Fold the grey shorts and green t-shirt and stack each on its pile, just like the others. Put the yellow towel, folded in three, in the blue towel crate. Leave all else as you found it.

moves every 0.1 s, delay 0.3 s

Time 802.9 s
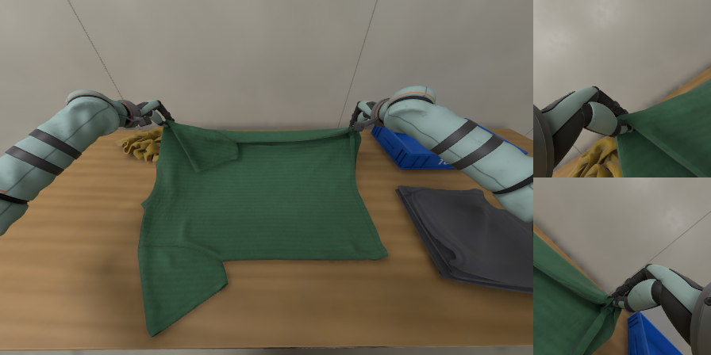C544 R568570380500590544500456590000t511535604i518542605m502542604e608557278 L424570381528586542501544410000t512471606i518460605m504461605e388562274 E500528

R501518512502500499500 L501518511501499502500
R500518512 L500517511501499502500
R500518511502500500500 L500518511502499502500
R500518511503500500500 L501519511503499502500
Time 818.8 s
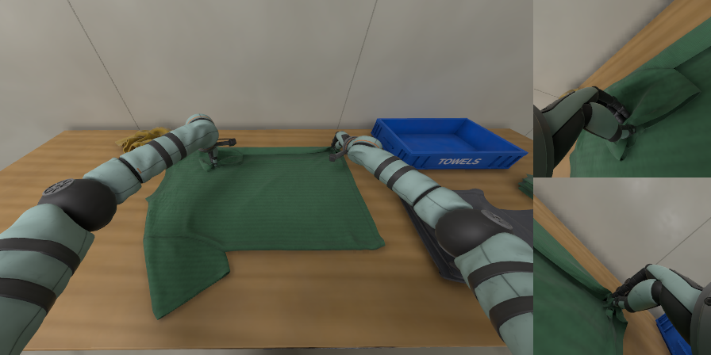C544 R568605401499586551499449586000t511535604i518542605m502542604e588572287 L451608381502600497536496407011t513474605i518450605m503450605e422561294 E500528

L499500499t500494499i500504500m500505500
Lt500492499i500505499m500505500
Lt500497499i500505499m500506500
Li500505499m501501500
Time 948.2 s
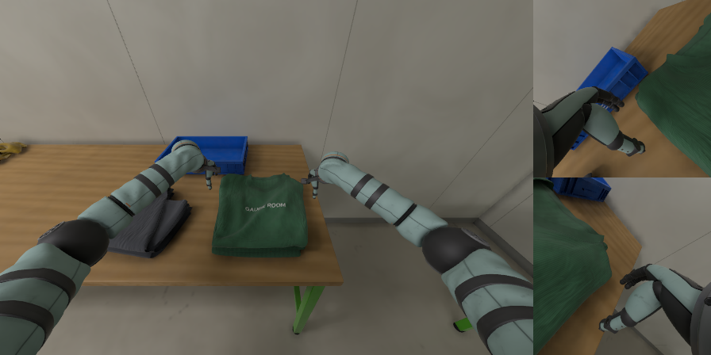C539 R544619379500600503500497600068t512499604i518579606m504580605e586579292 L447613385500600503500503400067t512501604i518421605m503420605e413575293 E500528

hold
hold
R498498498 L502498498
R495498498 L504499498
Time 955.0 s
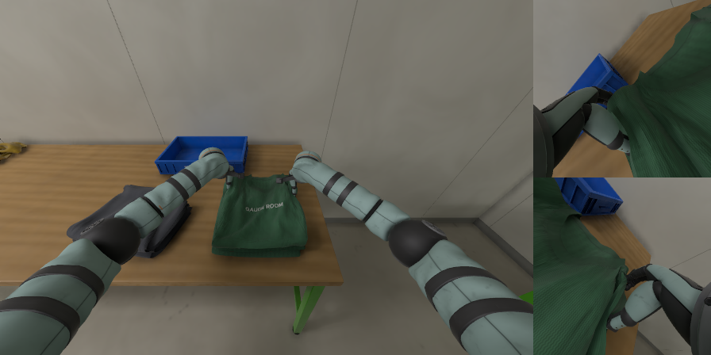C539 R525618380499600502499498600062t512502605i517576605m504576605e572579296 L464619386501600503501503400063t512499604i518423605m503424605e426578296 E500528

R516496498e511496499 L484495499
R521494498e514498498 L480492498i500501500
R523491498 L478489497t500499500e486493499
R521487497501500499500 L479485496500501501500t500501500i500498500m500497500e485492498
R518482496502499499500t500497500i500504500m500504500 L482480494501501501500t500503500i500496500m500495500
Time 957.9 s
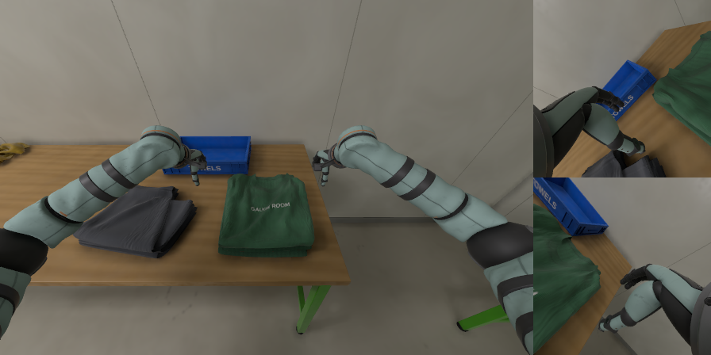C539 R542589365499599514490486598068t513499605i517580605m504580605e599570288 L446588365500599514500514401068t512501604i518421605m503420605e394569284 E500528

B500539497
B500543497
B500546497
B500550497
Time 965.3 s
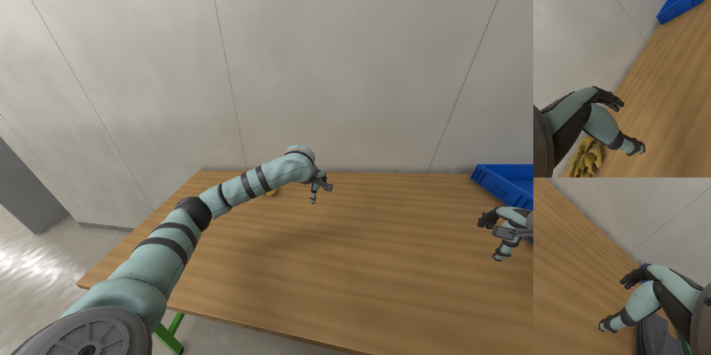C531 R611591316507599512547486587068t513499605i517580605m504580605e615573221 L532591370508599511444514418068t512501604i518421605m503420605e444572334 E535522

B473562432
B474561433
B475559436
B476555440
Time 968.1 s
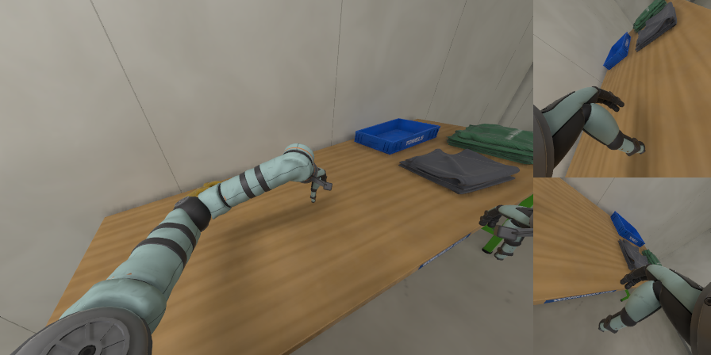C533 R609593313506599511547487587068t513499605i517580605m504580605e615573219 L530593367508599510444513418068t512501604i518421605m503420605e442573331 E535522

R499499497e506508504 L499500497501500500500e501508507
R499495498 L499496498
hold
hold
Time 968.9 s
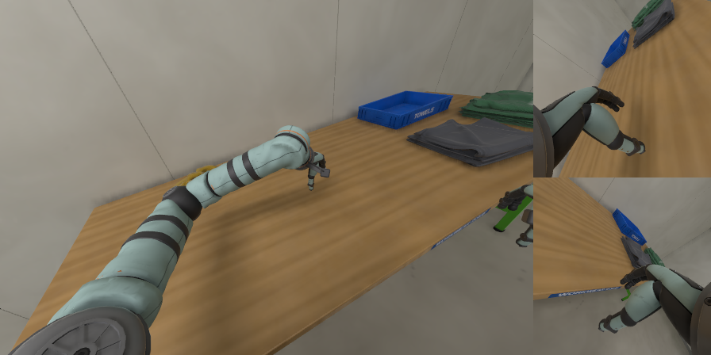C536 R603585306507599512546486588068t513499605i517580605m504580605e615568214 L524585360508599512445514418068t512501604i518421605m503420605e436568328 E535522

L471493502500496500500t500488500i500512500m500512500
L468493503500496500500t500497500i500502500m500501500
L465492505499495500500t501488499i500508499m500504499
L461492506499494501500t500498500i500503500m500504500
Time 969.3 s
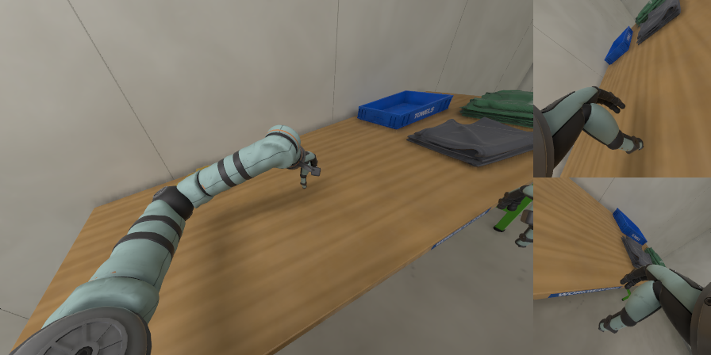C536 R603585306506599512546486588068t513499605i517580605m504580605e614568214 L517584361508599512448514416054t513494604i518428605m503427605e430566326 E535522

L457492506500494501500t500498500
L454492507500494500500t500495499i500504500m500502500
L452492507500493500500t500501500i500499500m500501500
L450493508499493501500t500501500i500499500
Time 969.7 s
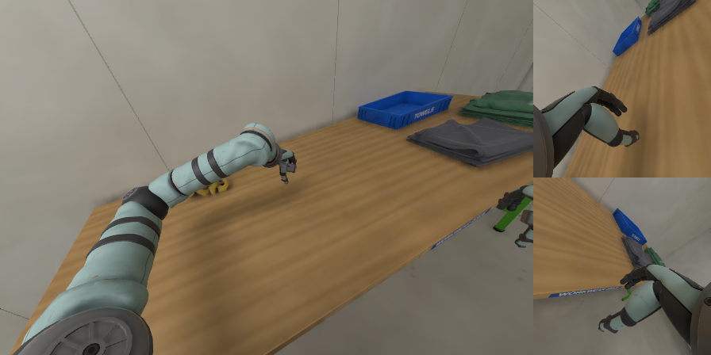C536 R603585306506599512546486588068t513499605i517580605m504580605e615568214 L503581363507599512454514412038t513485604i518436605m503432605e416561323 E535522

L450493508499493501500
L450494508500492500500
L451495508500493501500
L452495508499493501500e504427464
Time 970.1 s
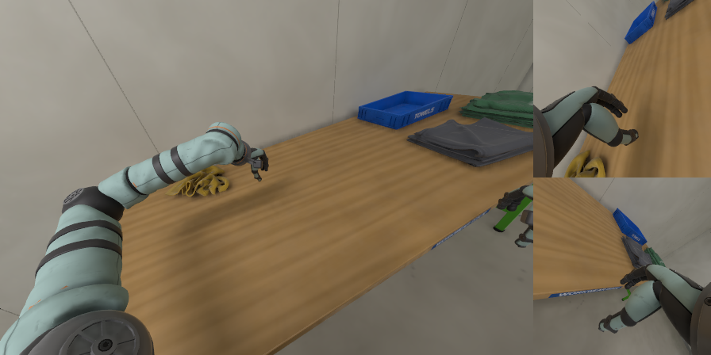C536 R603585306507599512546486588068t513499605i517580605m504580605e615568214 L480578367505599512464513408034t513484604i518437605m503436605e400550313 E535522

L452494508500493500500e509446470
L451494509500493500500
L451497509500493500500
L450497510500493501500
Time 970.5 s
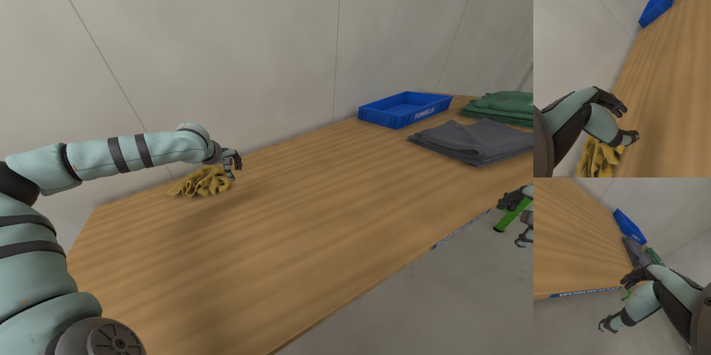C536 R604586307507599512546486588068t513499605i517580605m504580605e615569214 L459577371503599511474512404036t513485604i518437605m503436605e395521296 E535522

L451498510499493501500
L452499510499493501500
L452499510499493501500
L452500511499493500500
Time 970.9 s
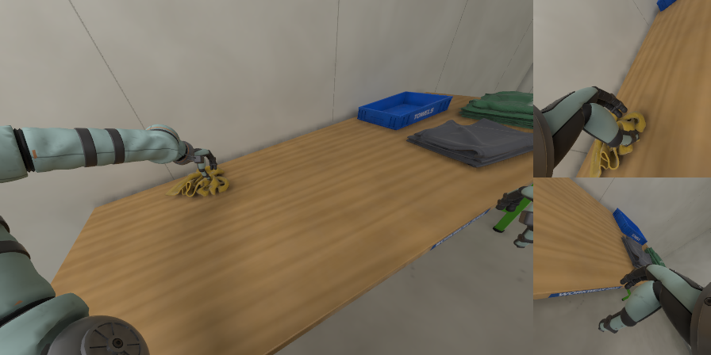C536 R604586307507599512546486588068t513499605i517580605m504580605e615569214 L436576376503599512484512402036t513485604i518437605m503436605e395511287 E535522

L452502511499494500500
L452502511499494501500
L452502512499493501500
L454503511499494501500
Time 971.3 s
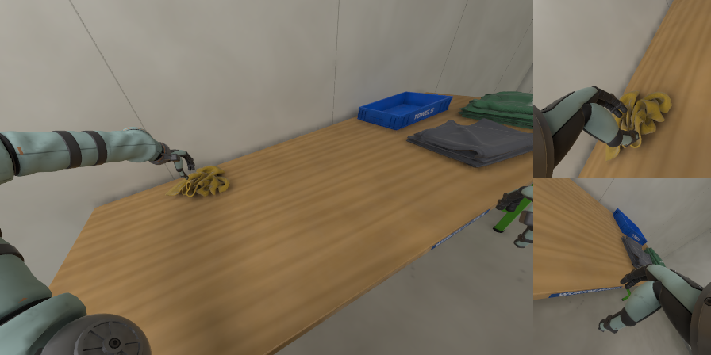C535 R604586307507599512546486588068t513499605i517580605m504580605e615569214 L415577381502599510495510401036t513485604i518437605m503436605e393512286 E535522

L458504511500494501500
L461503510500494501500
L464503509499495501500
L468503508499496501500
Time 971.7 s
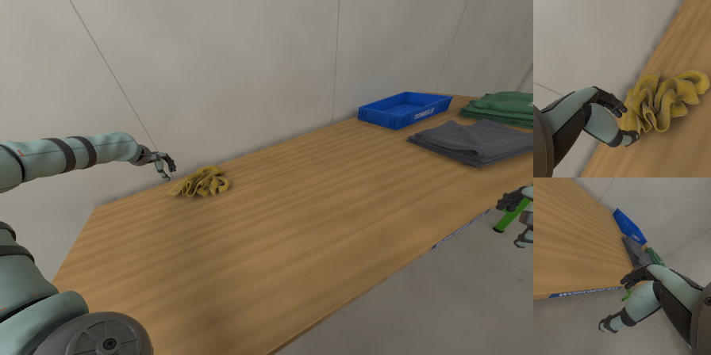C536 R604586307507599512546486588068t513499605i517580605m504580605e615569214 L394579387501600508504508400036t513485604i518437605m503436605e390519288 E535522

L472503507500496501500
L476502506500496501500
L480501505
L489500502
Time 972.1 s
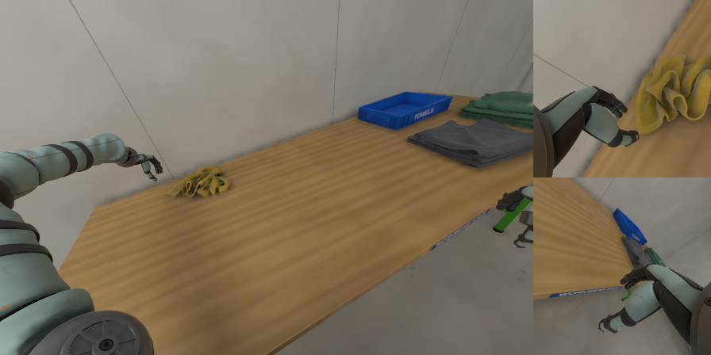C536 R604586307507599512546486588068t513499605i517580605m504580605e615569214 L377581392500600507511507401036t513485604i518437605m503436605e390526294 E535522

L497499499500499500500
L500498498
hold
L501499499
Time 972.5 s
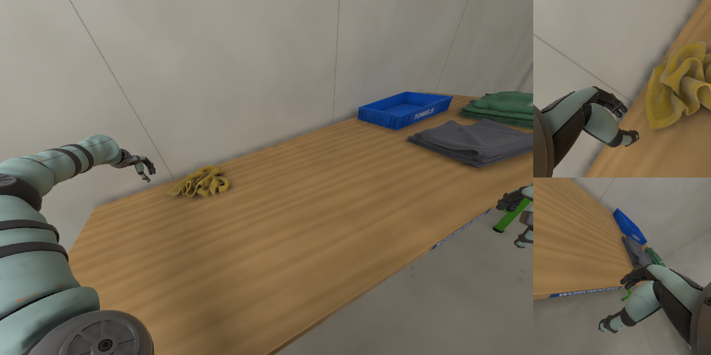C536 R604586307507599512546486588068t513499605i517580605m504580605e615569214 L369582394499600506514506401036t513485604i518437605m503436605e390531298 E535522

L502503503500501501500
L504507508500502502500
L506512512500503503500
L506516514500504503500
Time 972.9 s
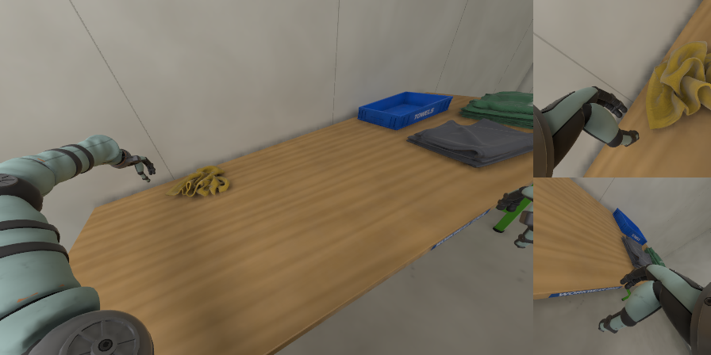C535 R604586307507599512546486588068t513499605i517580605m504580605e615569214 L369583394499600506515506401036t513485604i518437605m503436605e390531298 E535522

L506519513500505503500
L506520510500505503500
L504520508500504503500
L502520506500503502500
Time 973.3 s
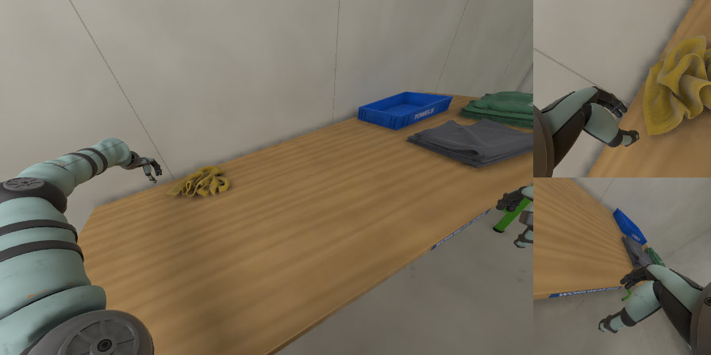C536 R604586307507599512546486588068t513499605i517580605m504580605e615569214 L371589400496600506510506401036t513485604i518437605m503436605e392538304 E535522

L502521504
L501521502
L500518501
L500513500
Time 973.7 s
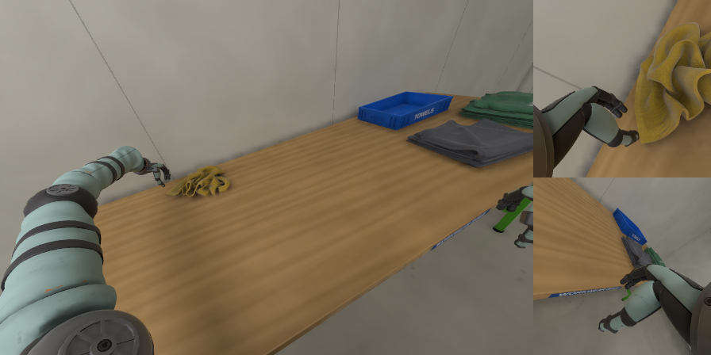C536 R604586307507599512546486588068t513499605i517580605m504580605e615569214 L373599404493600505504506400036t513485604i518437605m503436605e396546309 E535522

L501506498
hold
L501498498
hold
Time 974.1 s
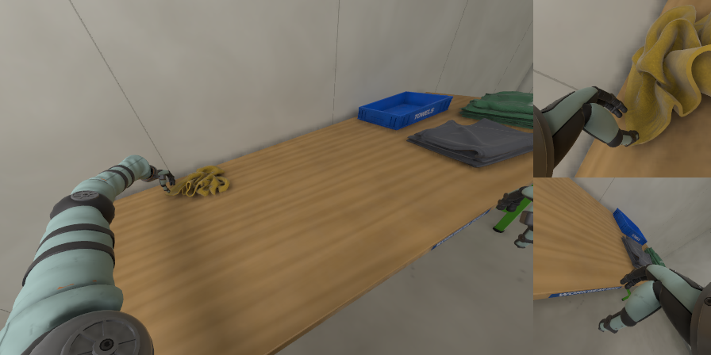C536 R604586307507599512546486588068t513499605i517580605m504580605e615569214 L373607406493600506503506400036t513485604i518437605m503436605e398553312 E535522

hold
L500498498
hold
hold
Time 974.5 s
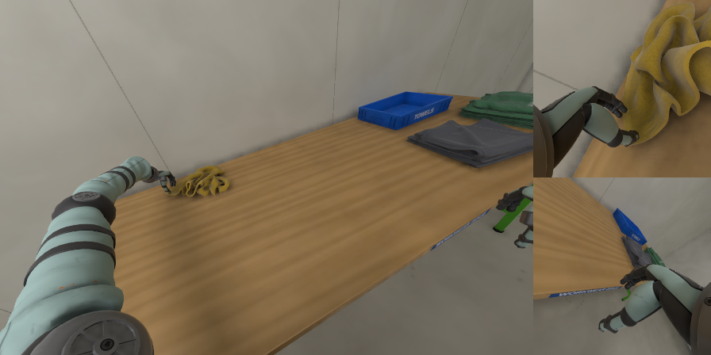C536 R604586307507599512546486588068t513499605i517580605m504580605e615569214 L373608406493600506503506400036t513485604i518437605m503436605e398553312 E535522

L501499498
L501500498
hold
L500499498
L500499498
L500499498
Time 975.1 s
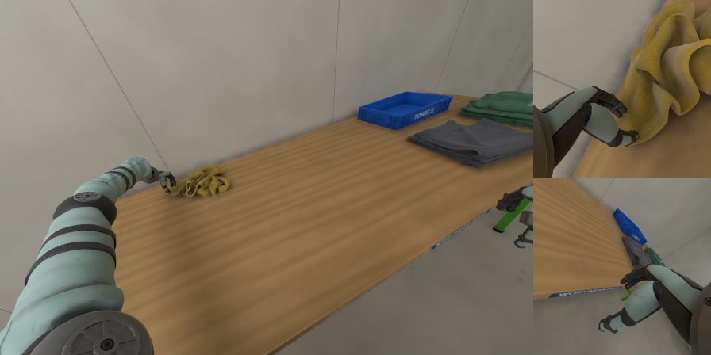C536 R604586307507599512546486588068t513499605i517580605m504580605e615569214 L373609406493600506503506400036t513485604i518437605m503436605e398553312 E535522

L500500498
L500500498
L500500498
L501500498
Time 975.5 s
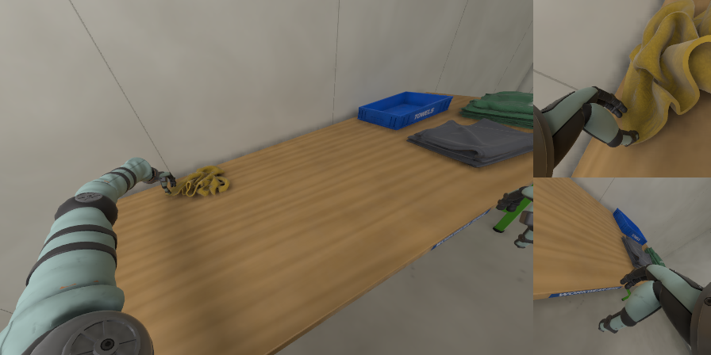C536 R604586307507599512546486588068t513499605i517580605m504580605e615569214 L373609406493600506503506400036t513485604i518437605m503436605e398554312 E535522

hold
hold
Lt500498500i500503500m500503500
L500500498t500496500i500505500m500505500
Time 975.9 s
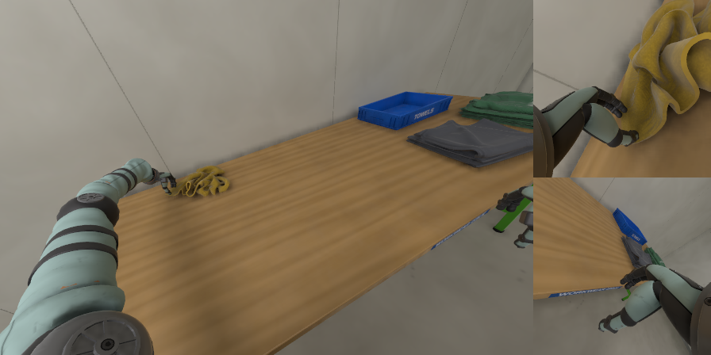C535 R604586307507599512546486588068t513499605i517580605m504580605e615569214 L373610406493600506503506400035t513484604i518436605m503436605e399554312 E535522

hold
Lt500496500i500505500m500505500
L501501499t500496500i500505500m500505500
Li500505500m500505500
Lt500496500i500505500m500505500
L500501499t500496500i500505500m500505500
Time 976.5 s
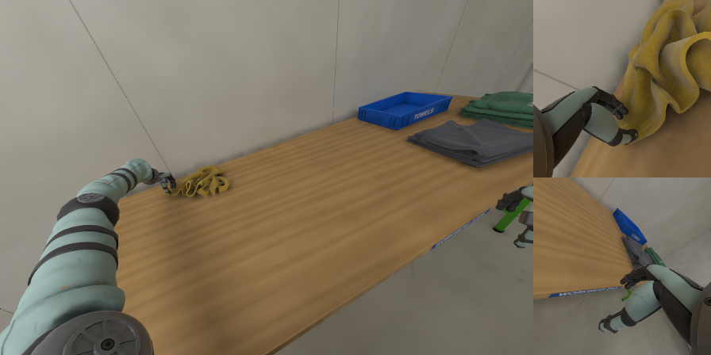C535 R604586307507599512546486588068t513499605i517580605m504580605e615569214 L372610406493600506503506400028t513482604i518441605m503441605e398555312 E535522

Lt500496500i500505500m500505500
Lt500496500i500506500m500505500
Lt501495500i500506500m500505500
Lt501495500i500506500m500505500
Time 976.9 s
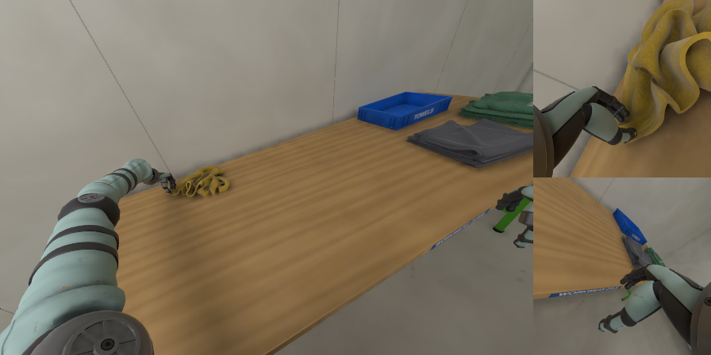C535 R604586307507599512546486588068t513499605i517580605m504580605e615569214 L372610406493600506504506400019t512479604i518447605m503447605e399555313 E535522

Lt501495500i500507500m500505500
Lt500495500i500507499m500505500
Lt500495500i500507498m500506500
Lt500494500i500506498m500506500
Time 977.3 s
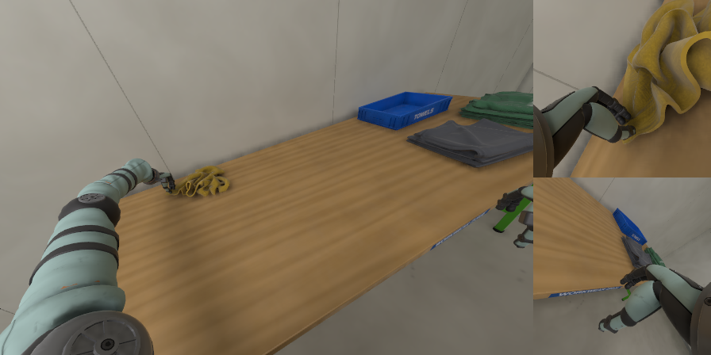C535 R604586307507599512546486588068t513499605i517580605m504580605e615569214 L372610406493600506504506400010t512475604i518453606m503453605e399555313 E535522

Lt501497499i500502499m500502499
Lt502486496i499509497m501505497
Lt503475490i498516493m501509495
Lt504468485i497521489m501512494
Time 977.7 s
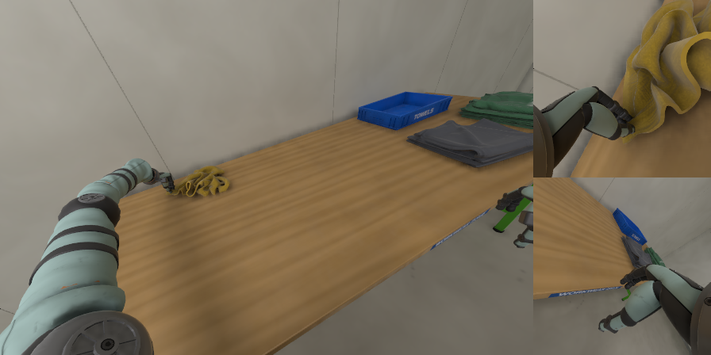C535 R604586307507599512546486588068t513499605i517580605m504580605e615569214 L372610406493600506504506400002t512473605i518458605m503458606e399555313 E535522

hold
hold
Li497520489m501511493
Lt504468485
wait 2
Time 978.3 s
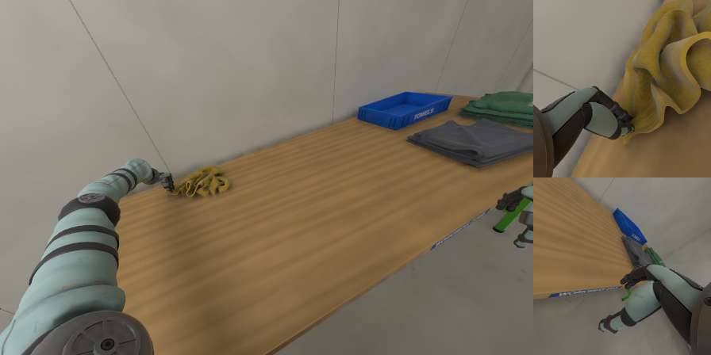C535 R604586307507599512546486588068t513499605i517580605m504580605e615569214 L372610406493600506504506400000t512471605i518459605m503459606e399555313 E535522

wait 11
L501502499
hold
hold
L502493496501501500500
L504487494
L505481491502501499500
L506477489503502499500
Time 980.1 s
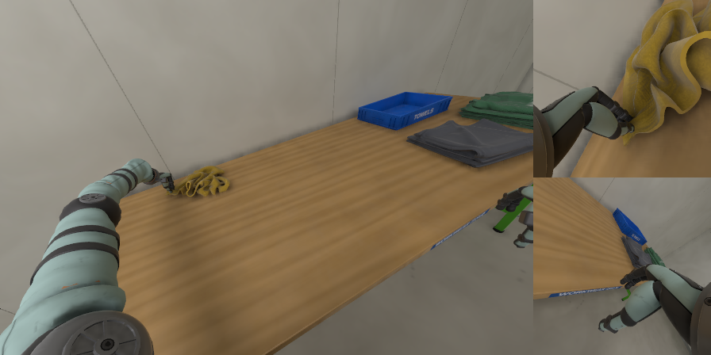C535 R604586307507599512546486588068t513499605i517580605m504580605e615569214 L372610406493600506504506400000t512471605i518459605m503459606e399555313 E535522

L507475489504502499500
L507475490503502499500
L506479491502502499500
L505483493502501499500
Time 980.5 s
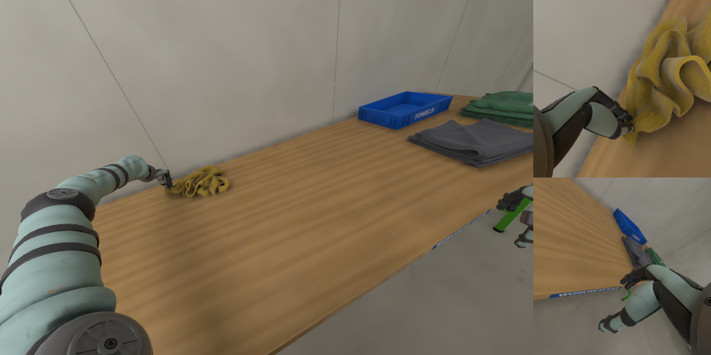C536 R604586307507599512546486588068t513499605i517580605m504580605e615569214 L374603403493599509501509400000t512471605i518459605m503459606e393545306 E535522

L502490495
hold
L500498498
hold
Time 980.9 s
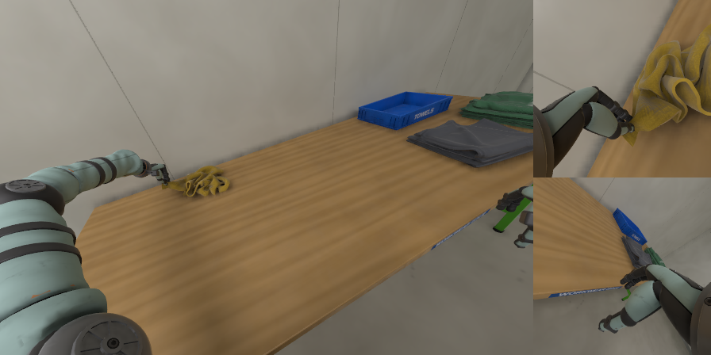C536 R604586307507599512546486588068t513499605i517580605m504580605e615569214 L377595400494599513499513401000t512471605i518459605m503459606e391536301 E535522

hold
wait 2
L507494498501501500500
L515490497502502499500
L520487496503502499500
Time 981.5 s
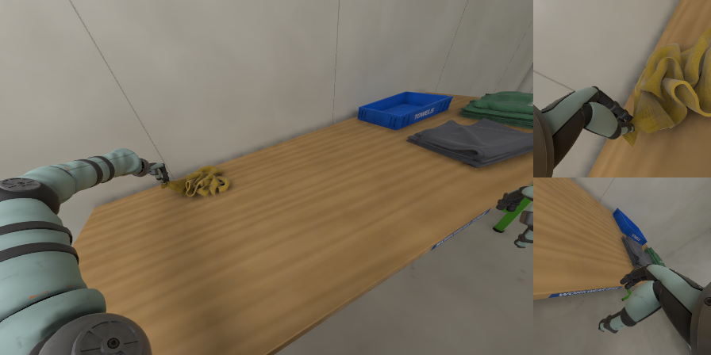C536 R604586307507599512546486588068t513499605i517580605m504580605e615569214 L377594400495599513499513401000t512471605i518459605m503459606e391535301 E535522

L522486495504502499500
L524485495504502499500
L526484495503502498500
L529482494504503498500
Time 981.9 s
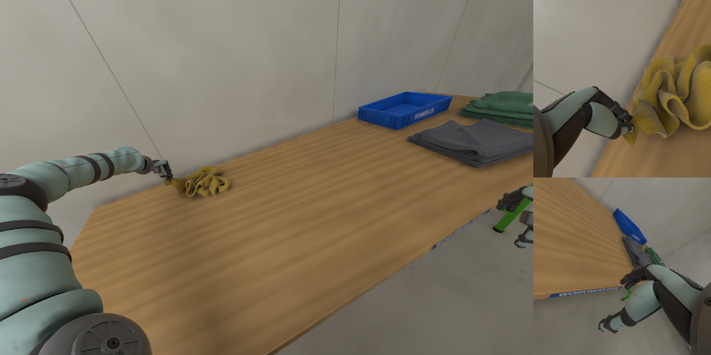C536 R604586307507599512546486588068t513499605i517580605m504580605e615569214 L384590399496599517497517401000t512471605i518459605m503459606e391532299 E535522

L532481494504503498500
L534479493505503498500
L535477492505504498500
L537476491505504498500
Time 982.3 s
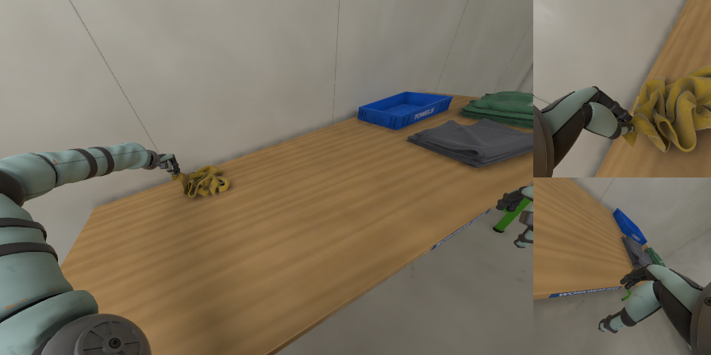C536 R604586307507599512546486588068t513499605i517580605m504580605e615569214 L397584398499597523494523403000t512471605i518459605m503459606e391525295 E535522

L539475490505504498500e507485494
L540474489505505498500e507486494
L539474489505505498500e507487495
L539474489505505498500
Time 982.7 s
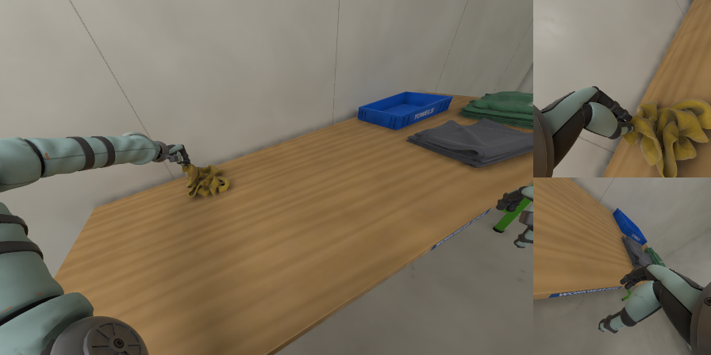C536 R604586307507599512546486588068t513499605i517580605m504580605e615569214 L413574395502595530490530405000t512471605i518459605m503459606e394517292 E535522

L539474489505506498500
L539474488505506498500
L538473488505506498500
L538473487505506498500
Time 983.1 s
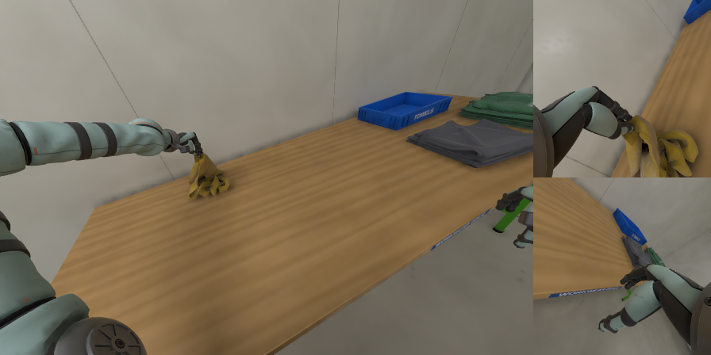C535 R604586307507599512546486588068t513499605i517580605m504580605e615569214 L431563391507593537483537409000t512471605i518459605m503459606e397510288 E535522

L537474486505506498500
L537473486505506498500
L537473485505505499500
L536473484505505499500
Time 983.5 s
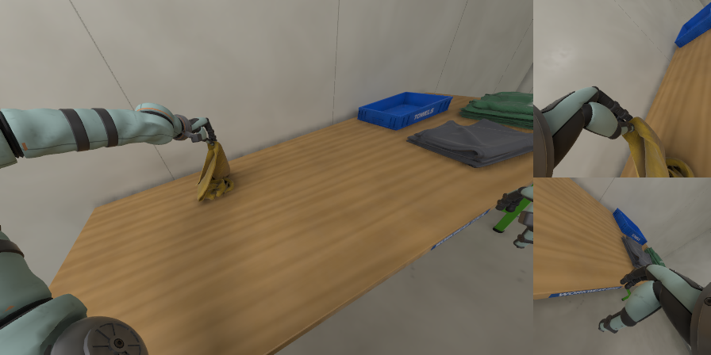C535 R604586307507599512546486588068t513499605i517580605m504580605e615569214 L448552387512589543476545414000t512471605i518459605m503459606e398507286 E535522

L535473484505506498500
L534474483505506498500e502504508
L533473482504505498500e503505509
L533473481504504497500e509498506
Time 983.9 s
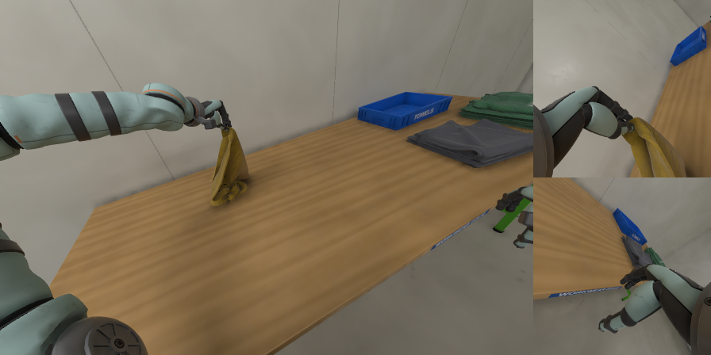C535 R604586307507599512546486588068t513499605i517580605m504580605e615569214 L464540381517586549471552420000t512471605i518459605m503459606e399507286 E535522

L534473480504504497500e511495506
L533472479504504498500i496521488m501512493e514491504
L532473479504505498500e515491504
L533473478503505498500e514495507
